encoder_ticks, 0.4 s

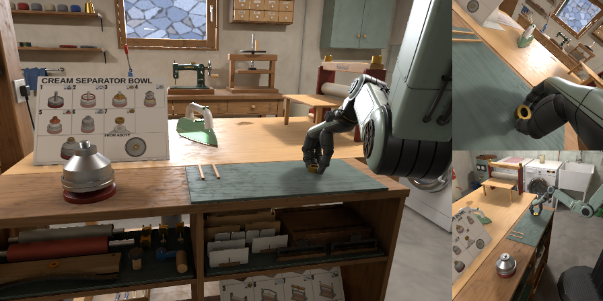R joints 50 15 88 22 -72 -38, 511 -379 892, 0 0 -100, 97 -24 0, 36, tips 28 35 149, 30 88 150, 6 92 150, -16 93 146. Torso joints 755. Camera -19 345 1199, 77 -56 -30, -58 -81 2
2620,2213,3047,2300,1224,1621,36,28,35,149,30,88,150,6,92,150,-16,93,146,755

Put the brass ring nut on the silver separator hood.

2617,2228,3134,2293,1129,1657,21,29,46,147,29,78,149,6,92,150,-16,93,146,755
